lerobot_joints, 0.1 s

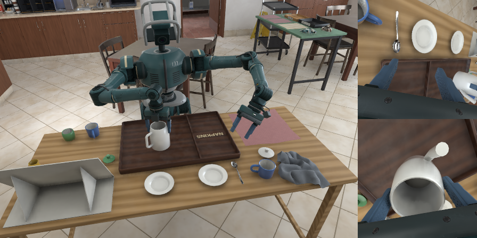R joints 89 26 -79 93 -90 100 86, 472 -79 161, 0 1 -100, 32 95 1, 93. L joints 113 49 -124 69 -38 61 -1, 597 289 176, 24 -54 -81, -14 -84 52, 72. Torso joints 356. Base. Camera 1436 -107 863, -82 11 -56, 16 99 -4
{"right_j1.pos": 89.4, "right_j2.pos": 25.6, "right_j3.pos": -78.8, "right_j4.pos": 92.7, "right_j5.pos": -89.8, "right_j6.pos": 100.2, "right_j7.pos": 85.7, "right_grip.pos": 84, "left_j1.pos": 112.9, "left_j2.pos": 49.3, "left_j3.pos": -123.6, "left_j4.pos": 68.9, "left_j5.pos": -38.1, "left_j6.pos": 60.9, "left_j7.pos": -1.0, "left_grip.pos": 65, "t1.pos": 356.1, "forward.pos": 0.0, "left.pos": 0.0, "turn_left.pos": 0.0}

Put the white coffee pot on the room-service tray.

{"right_j1.pos": 89.6, "right_j2.pos": 21.7, "right_j3.pos": -79.1, "right_j4.pos": 89.3, "right_j5.pos": -90.3, "right_j6.pos": 100.0, "right_j7.pos": 94.7, "right_grip.pos": 77, "left_j1.pos": 110.4, "left_j2.pos": 49.0, "left_j3.pos": -123.3, "left_j4.pos": 67.3, "left_j5.pos": -35.1, "left_j6.pos": 59.2, "left_j7.pos": 4.0, "left_grip.pos": 54, "t1.pos": 356.3, "forward.pos": -0.2, "left.pos": 0.0, "turn_left.pos": 0.0}
